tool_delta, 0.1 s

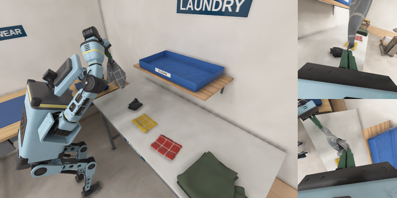R -298 357 1013, 26 85 45, 73 -48 48, 2. L -417 624 1123, 84 23 -49, -51 2 -86, 2. Base. Camera 860, -3 59 80, 100 6 0

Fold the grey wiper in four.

R504509491498500501501 L495504519500506498499
